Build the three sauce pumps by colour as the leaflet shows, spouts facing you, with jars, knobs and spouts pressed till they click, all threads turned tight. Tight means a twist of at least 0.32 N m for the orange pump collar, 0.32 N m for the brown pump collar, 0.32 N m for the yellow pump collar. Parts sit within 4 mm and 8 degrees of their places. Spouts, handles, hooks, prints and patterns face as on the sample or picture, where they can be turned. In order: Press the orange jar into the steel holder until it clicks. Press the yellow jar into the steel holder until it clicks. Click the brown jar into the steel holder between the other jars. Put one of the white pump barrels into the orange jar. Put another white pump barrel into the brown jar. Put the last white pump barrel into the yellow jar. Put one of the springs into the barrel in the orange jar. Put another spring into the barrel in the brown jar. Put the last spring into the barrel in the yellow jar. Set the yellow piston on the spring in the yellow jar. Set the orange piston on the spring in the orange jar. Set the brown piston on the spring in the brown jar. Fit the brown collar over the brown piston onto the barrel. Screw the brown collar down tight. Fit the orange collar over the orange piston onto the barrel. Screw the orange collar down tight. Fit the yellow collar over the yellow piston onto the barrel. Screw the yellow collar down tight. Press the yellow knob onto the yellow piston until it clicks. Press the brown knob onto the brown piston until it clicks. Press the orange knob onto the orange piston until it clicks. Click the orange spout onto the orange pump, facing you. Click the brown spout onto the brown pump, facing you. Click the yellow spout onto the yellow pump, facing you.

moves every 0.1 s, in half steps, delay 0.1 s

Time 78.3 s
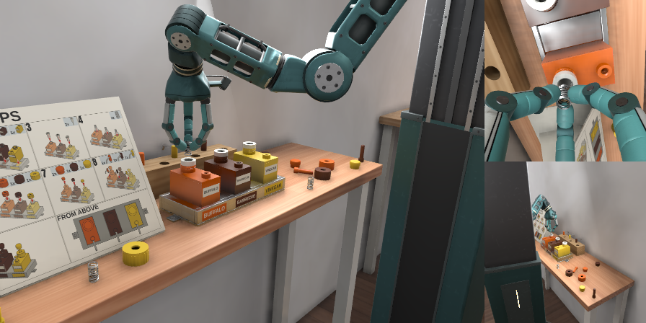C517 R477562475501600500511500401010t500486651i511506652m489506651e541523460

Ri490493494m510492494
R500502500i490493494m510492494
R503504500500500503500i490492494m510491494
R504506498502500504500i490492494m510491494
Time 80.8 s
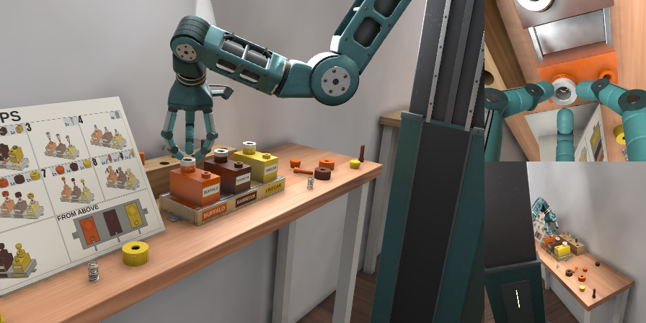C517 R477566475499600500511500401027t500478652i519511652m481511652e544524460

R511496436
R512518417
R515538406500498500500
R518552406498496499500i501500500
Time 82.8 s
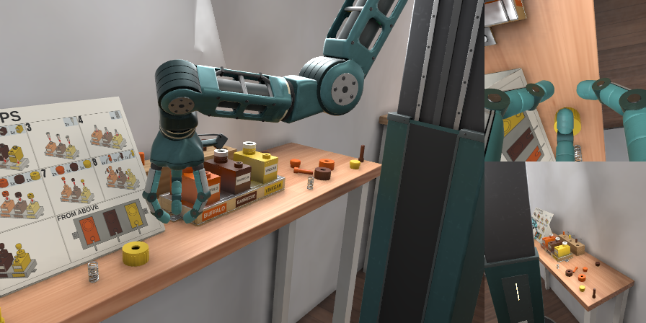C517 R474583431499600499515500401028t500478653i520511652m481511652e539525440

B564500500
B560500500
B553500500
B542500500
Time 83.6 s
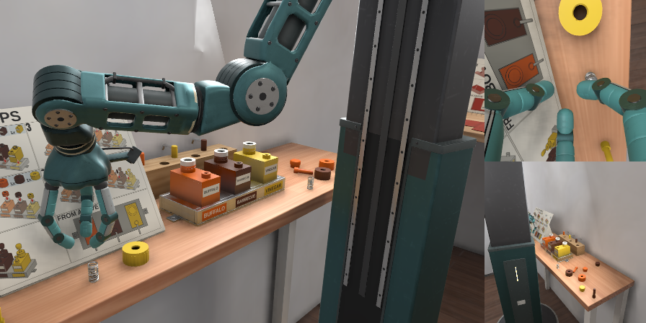C517 R443584409500600500515500401028t500478653i520511652m481511652e507525418

hold
hold
hold
hold
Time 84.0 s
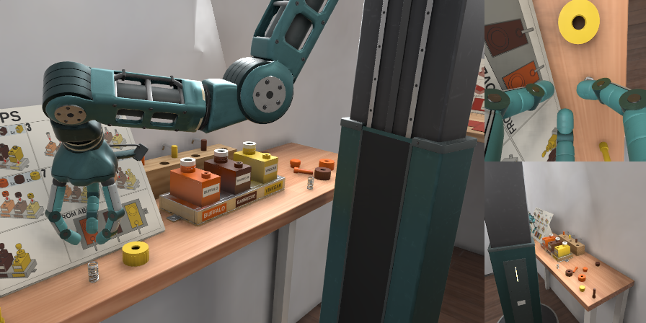C517 R444583411499600500515500401028t500478653i520511652m481511652e508525419

hold
hold
R513496482500502500500
R520498463500504500500
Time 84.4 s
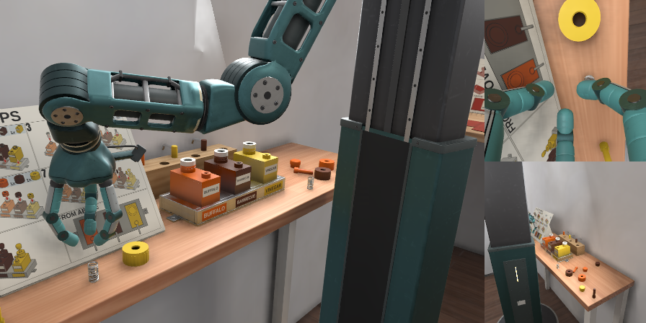C517 R444583410499600500514500401028t500478653i520511652m481511652e508525419

R521508458500504500500
R515518469501504498500
R510516483
hold
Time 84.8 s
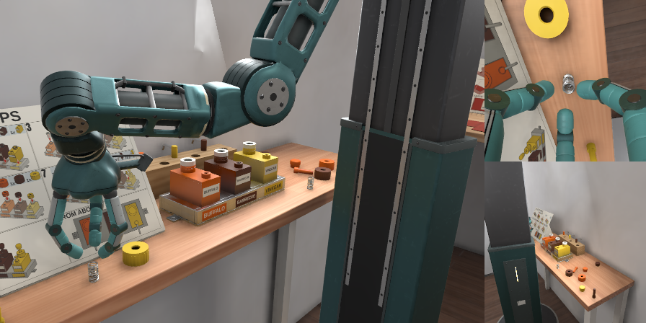C517 R448585403500600500512501401028t500478653i520511652m481511652e509525416

R502500501
hold
R500502500
R500510500
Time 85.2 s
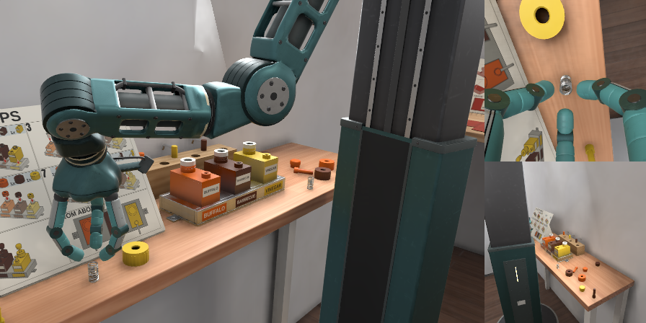C517 R448585403500600500511500401028t500478653i520511652m481511652e509525416

R500518500
R500524500
R499526502
R500524500
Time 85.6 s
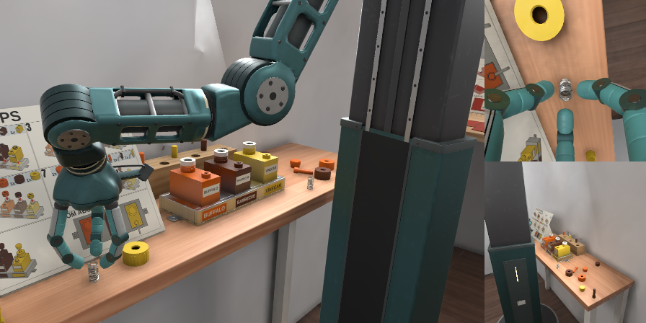C517 R448589403500600500511500401028t500478653i520511652m481511652e509525415

R500518500
hold
hold
hold
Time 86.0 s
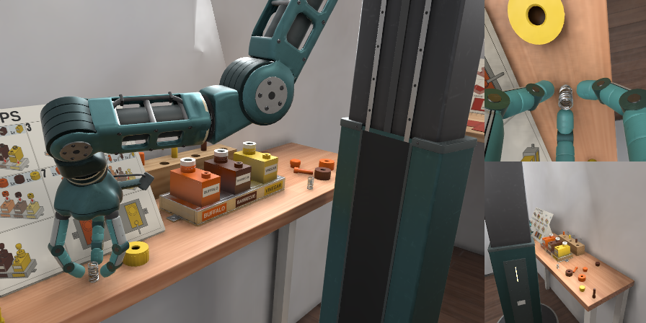C517 R448592403500600500511500401028t500478653i520511652m481511652e508525415

R500500500
Rt500503500i498499500m502499500
Rt500505500i496498500m504498500
Rt500505500
Rt500505500i496498500m504498500
Rt500504500i496498500m504498500
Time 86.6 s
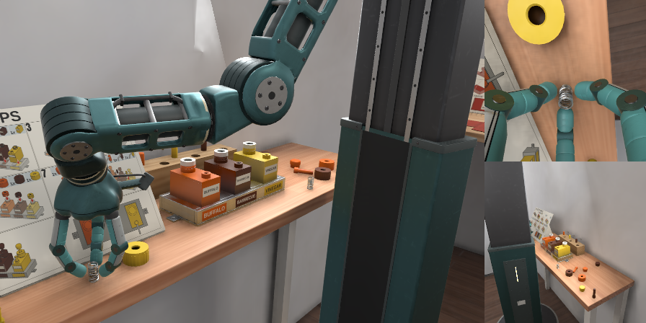C517 R448592403500600500512500401021t500482653i517510652m484510652e508525415

Ri496498500m504498500
Rt500503499i497498499m503498499
Rt500507497i493496496m507496496
Rt500510495i489493493m511493493
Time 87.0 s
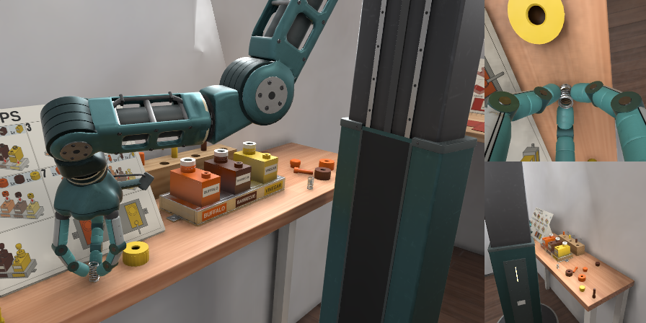C517 R448592403500600500512500401014t500486653i513508652m487508652e508525415

hold
Rt500509495i489494494m512493493
hold
hold
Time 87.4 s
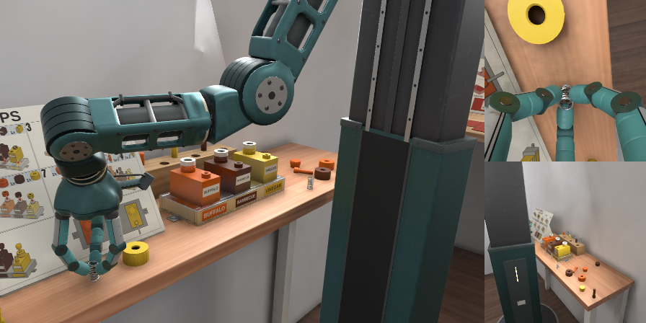C517 R448592403500600500512500401010t500488652i512507651m488507651e508525415

R500482503497502500500
R502464507
R514456525500504500500
R524458548501506498500
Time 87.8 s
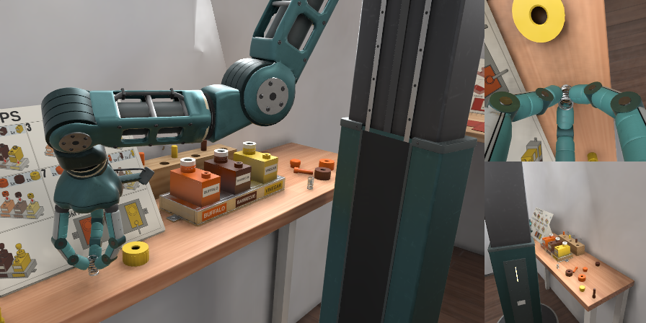C517 R448589403500600499511499401010t500488651i512507651m488507651e509525416

R535460571500508500500
R543462587500508500500
R548468596500508500500
R550470597500508500500
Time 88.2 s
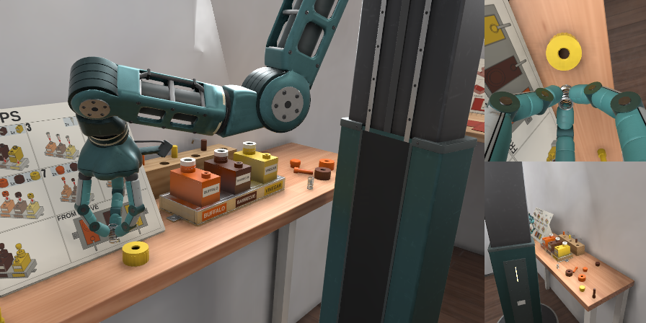C517 R456580419500600499505499400010t500488651i512507651m488507651e520530425

R550470597502510501500
R550470594503510500500
R551468593501512498500
R551468593501514498500
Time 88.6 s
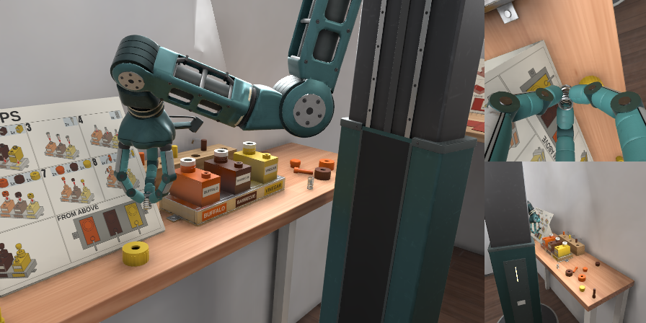C517 R465574436499600499499499400010t500488651i512507651m488507651e528532430

R552466594501516498500
R552464591503516500500
R553462589501518498500
R552462591501518498500
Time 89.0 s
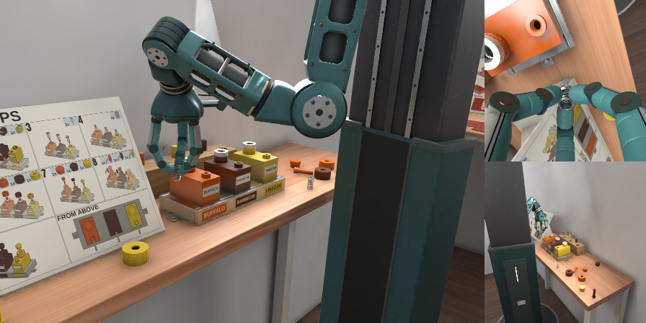C517 R475567455499600499489499401010t500488651i512507651m488507651e535533433

R551466593501520498500
R547470595501520498500
R542476598503520500500t500509496i489495495m513493493
R538482600503520500500i489495495m513493493
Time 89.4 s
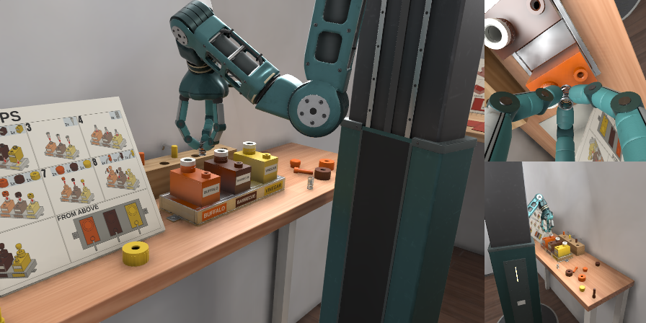C517 R486560474500600499475499403010t500488651i512507651m488507651e535533435

R533494589503520500500i489495495m513493493
R526506572501516498500i489495494m513493493
R515520544501512498500i489495494m513493493
R504528521i489496494m513493493
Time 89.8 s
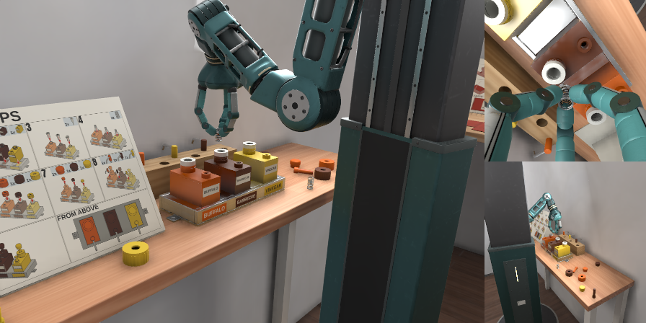C517 R493558492500600499462499407010t500488652i512507651m488507651e532532441

R501522506i489496495m512493493
Ri489496495
Ri489496495
Rt500508496i489496495
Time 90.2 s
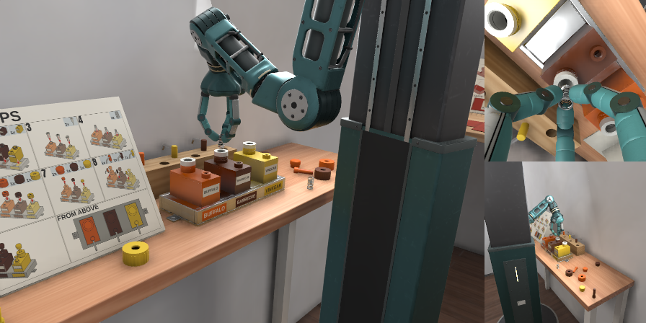C517 R493562495500600500460500408010t500488652i512507651m488507651e532533441

R500500500500502500500i489496495
R498504499i490496495m512494494
R498508499502500501500i490496495
R500516500i490497495m512494494
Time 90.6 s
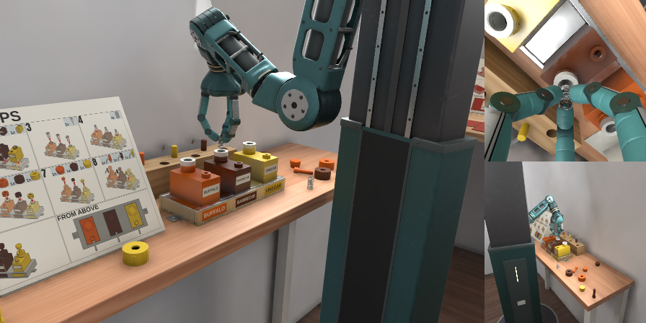C517 R493562495500600500459500409010t500488652i512507651m488507651e532533441

R501522498i490497495m512494494
R501520498i490497495m512494494
R500514500t500507496i490497495
Ri490497496m511494494
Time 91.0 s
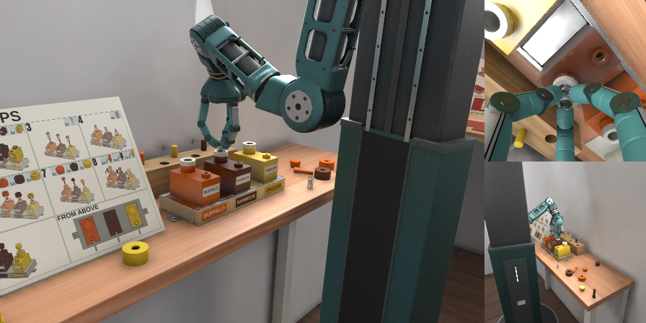C517 R493566495499600500460500408010t500488652i512507651m488507652e534533439

Ri490497496m511494494
R500500500i490497495m512494493
Rt500508496i489497494m513494493
Rt500506497i491497496m510495495
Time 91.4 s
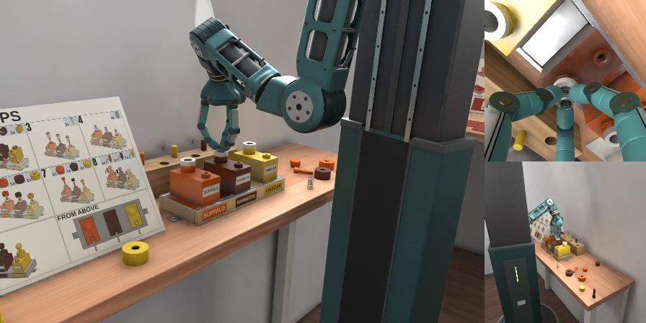C517 R493567495499600500460500408010t500488651i512507652m488507652e534533439

Rt500502499i497499499m503498499
R500502500t500499500i501500500m499500500
Rt500499500i501501500m499501500
Rt500498500i502501500m498501500
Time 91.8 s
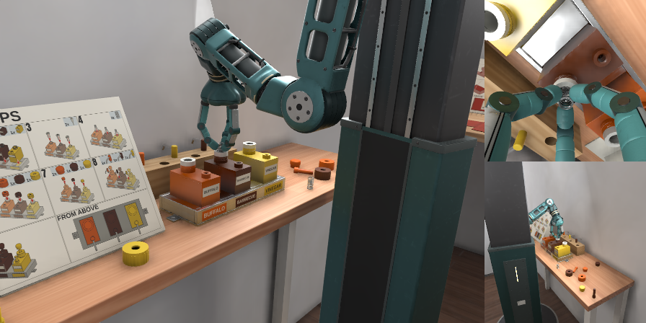C517 R493567495499600500460500408012t500487652i512507652m487508652e534533439

Rt500498500i502501500m498501500
Rt500494500i505503500m495503500
Rt500493500i505503500
hold
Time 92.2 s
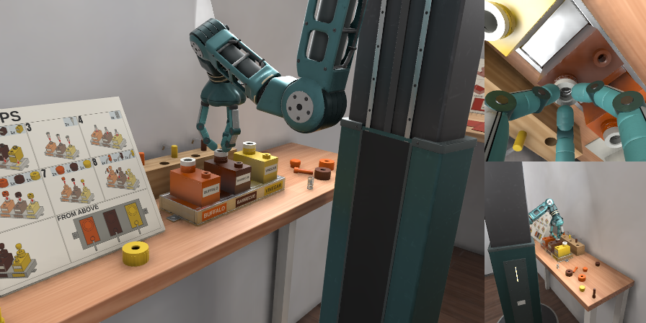C517 R493567495499600500460500408018t500484652i515509652m484509652e534533439

R502490501500504500500
R508476503500508500500
R523472510500512500500
R544480518500516500500
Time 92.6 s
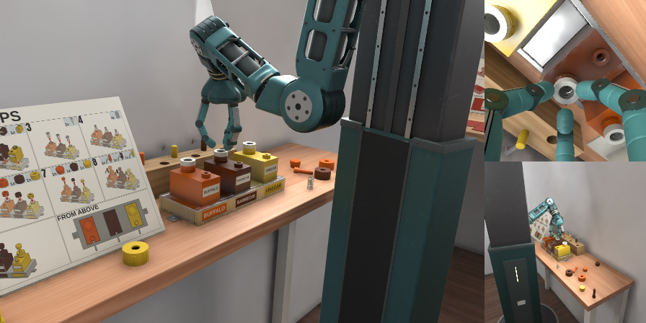C517 R494565495499600501457500410027t500478652i519511652m481511652e534533440

R570492527500522500500
R591502532500526500500
R600512537498526499500
R601516538501526498500
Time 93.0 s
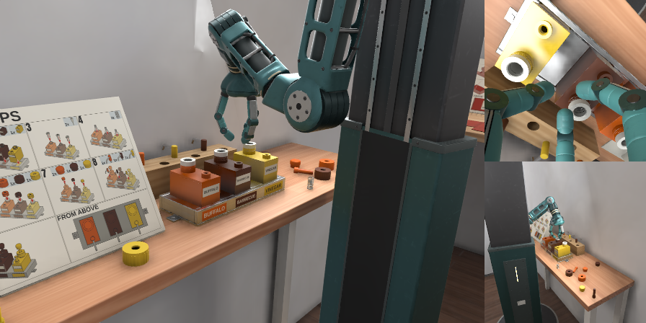C517 R507563500499600500445500417027t500478652i519511652m481511652e536533439

R600524537501526498500
R599530534501524498500
R596542532500524497500
R591550528501524498500
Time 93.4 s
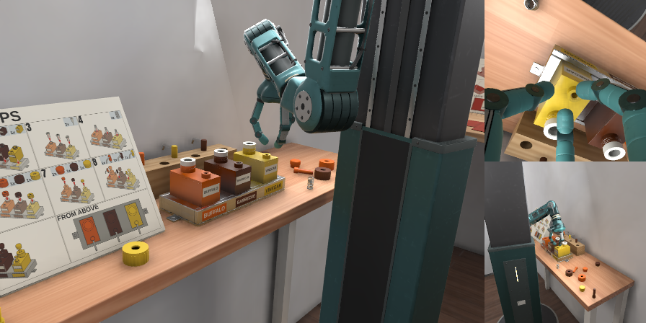C517 R527568508499600500431499428027t500478652i519511652m481511652e539533438

R584558525501522498500
R577564520501522498500
R556560515501518498500
R536550509501514498500
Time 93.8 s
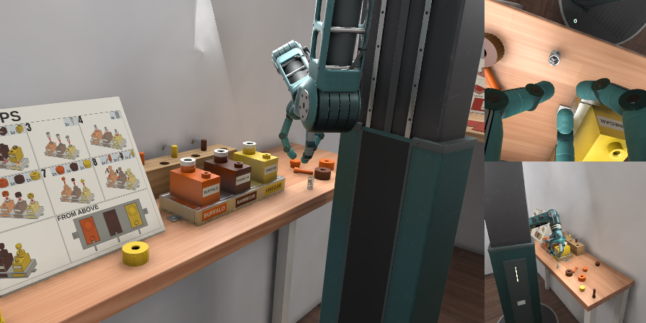C517 R545579514499600500420499440027t500478652i519511652m481511652e541533439

R516530505501508498500
R506512502
hold
hold
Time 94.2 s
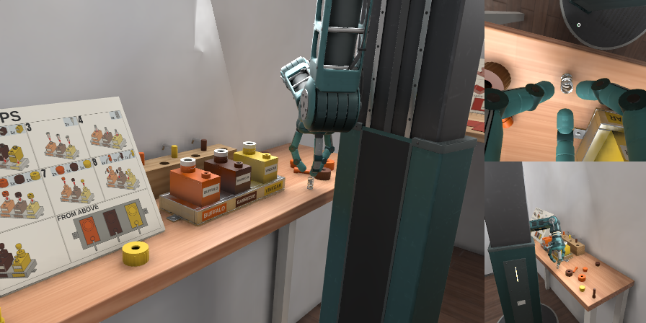C517 R550586515500600500416500446027t500478652i519511652m481511652e541533439

R500510497
R500520497
R500526497
R498524499
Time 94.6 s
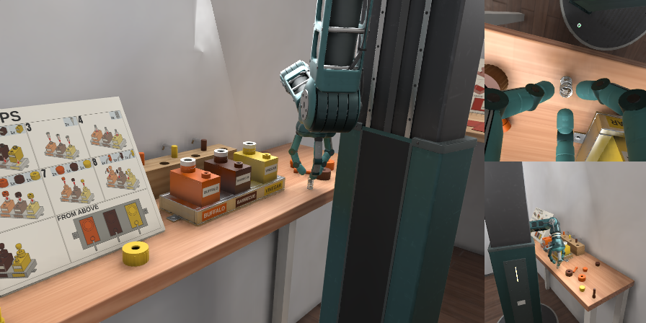C517 R550588515500600500416500445027t500478652i519511652m481511652e541533439

R498522499
R500516500
R500510500
hold
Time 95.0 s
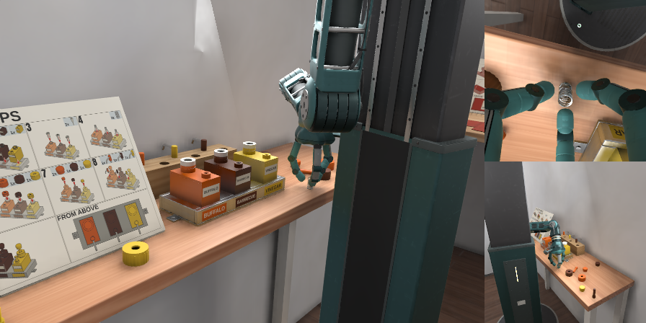C517 R549592514500600500416500445027t500478652i519511652m481511652e541533439

R500500500
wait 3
Rt500503500i497498500m504498500
hold
Rt500503500
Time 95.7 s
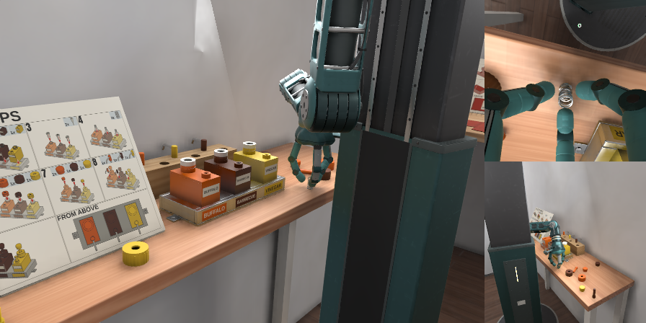C517 R549592515500600500416500445025t500479652i518510652m482510652e541533439

Rt500503500i496498500m504498500
Rt500503500m504498500
Rt500503500i497498500
Rt500503501i497498500
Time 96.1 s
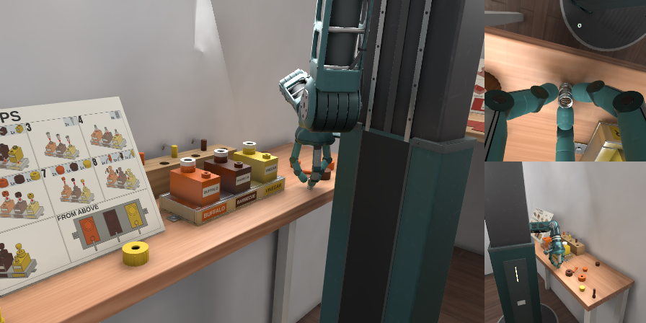C517 R549592514500600500416500445015t500484652i514508652m487507652e541533439

Rt500501500i497498499m503498499
Rt500505498i493496496m508495496
Rt500507496i489494494m512493494
Rm510494494
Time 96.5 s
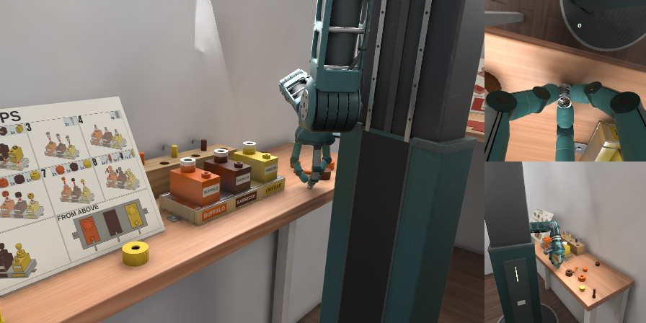C517 R549592514500600500416500445012t500485652i512507652m489507652e541533439

Rt500508496m510494494
Rt500507497i493496496m508495495
Rm508495496
hold
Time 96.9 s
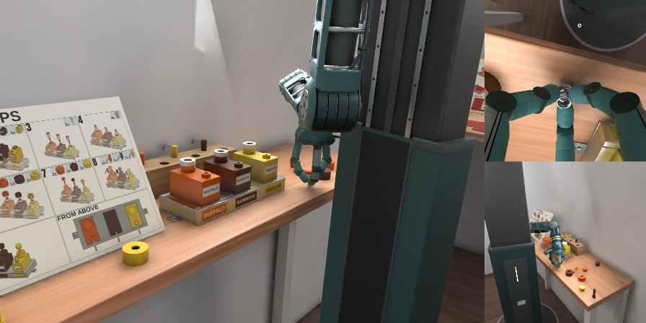C517 R549592515500600500416500445010t500485652i511507651m489506652e541533439

R500490500m508495496
R497472500498498499500
R484452501498494499500
R464438501500488500500
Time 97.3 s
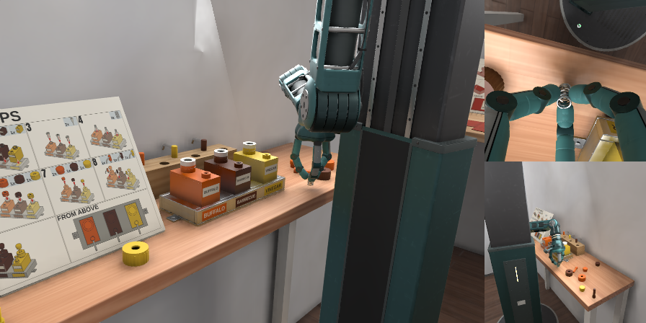C517 R549589515500600500417500445011t500485652i512507651m489506652e541533439

R444430501500484500500
R427426501500484500500i491494496m509494495
R419428502500484500500t500509496i490493495m511493494
R414430501499484502500t500510495i489493494m512492493
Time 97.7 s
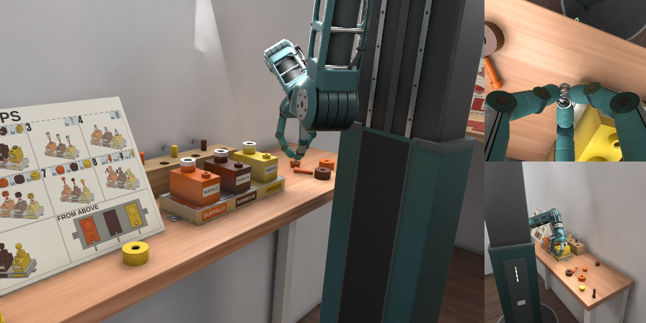C517 R537574515501600501423501436010t500485652i511507651m489506652e540533440

R413434500499482502500i489493494m512492493
R412438502499482502500i489493494m512492493
R417452501499484502500i489493494m512492493
R428472499499484502500
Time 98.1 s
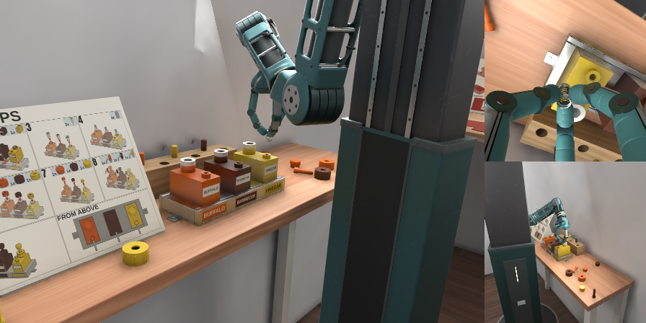C517 R517560514500600501432501426010t500485652i511506652m490506652e533531449

R448496499500488500500t500506497i493495496m507494496
R473518500500492500500i493495496m507494496
R490522500499496502500i493495496m507494495
R498514499t500507497i494495496m508494495
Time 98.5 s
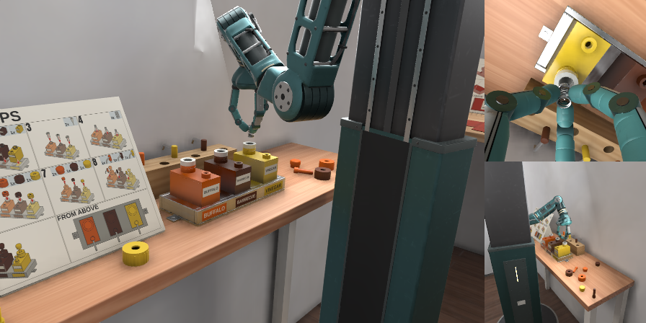C517 R510561514501600500437501422010t500485652i511507652m489506652e531531450

Ri494495496m507494495
Ri493494496m507494496
Ri493494496m507494496
R500502500i493494496m507494496
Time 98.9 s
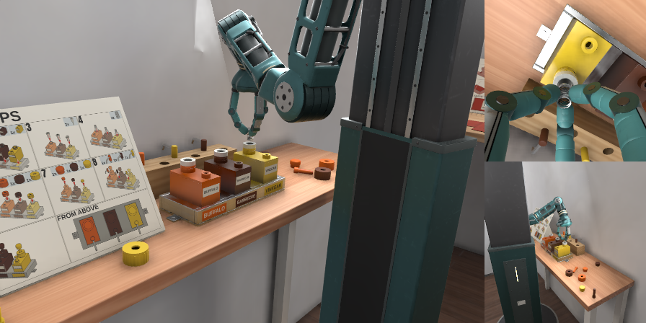C517 R510562514500600500437500422010t500485652i511507652m489506652e531531449

R500504497503500500500i494494496m507494496
R500510497i494494496m507494495
R500518497i494494496m507494495
R500522500i494494496m507494495
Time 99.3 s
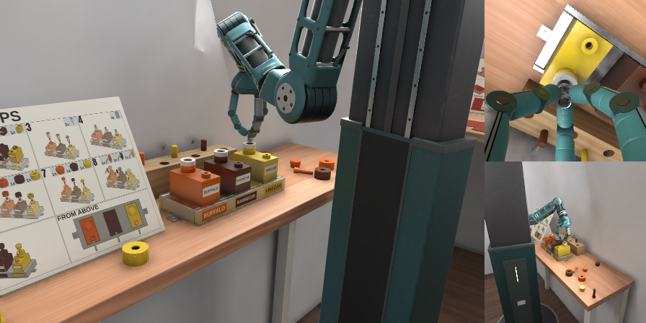C517 R510564514500600501437501422011t500485652i511507652m489506652e532531448

R500518500i494494496m507494496
R500512500i494494496m507494496
Ri494494496m507494496
Ri494494497m507493496
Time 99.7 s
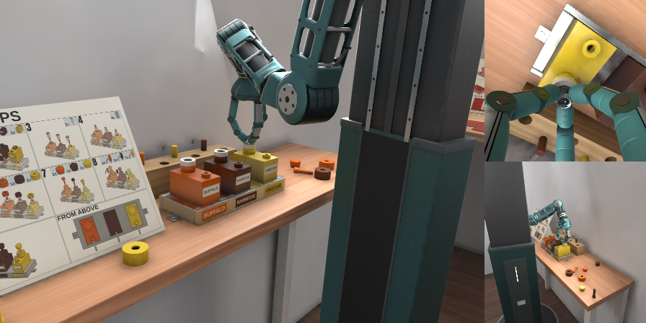C517 R510567514500600501437501422011t500485652i511507651m489506652e532532447

Ri494494497m507493496
Ri494494497m507493496
Rt500503498i497497498m504497498
R500502500t500499500i500500499m500500499
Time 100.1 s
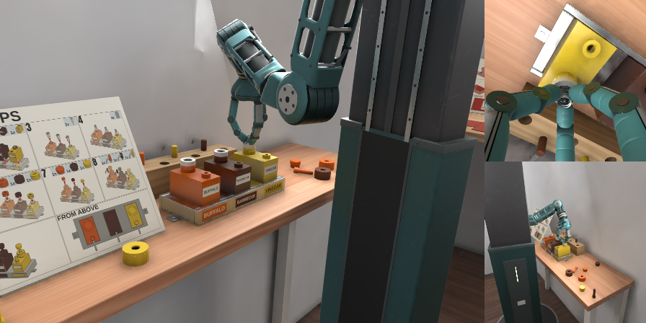C517 R510567514500600501437501422011t500485652i512507652m489506652e532532447

Ri501500500m499501500
Rt500499500i501501500m498501500
Rt500498500i502501500m498501500
Rt500497500i503501500m498501500
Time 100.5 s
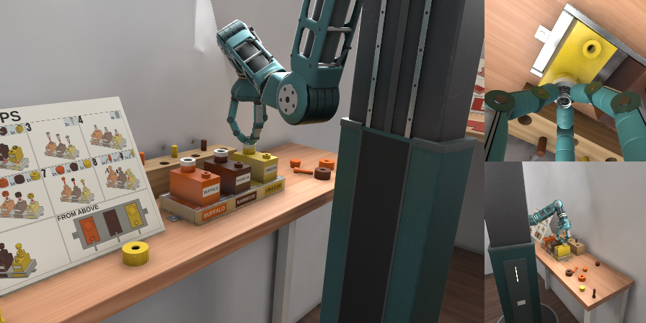C517 R510567514500600501437501422014t500483652i513508652m487507652e532532447

Rt500495500i505503500m494503500
Ri505503500
R500496500500498500500t500498500i503502500
R496482495500494500500
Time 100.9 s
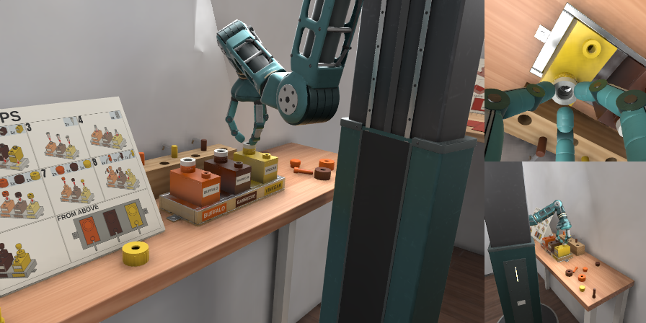C517 R510567514500600501437501422025t500479652i518510652m483510652e532532447

R491470486500488500500
R477472463500480500500t500500501
R463484440498472499500
R451494419498468499500
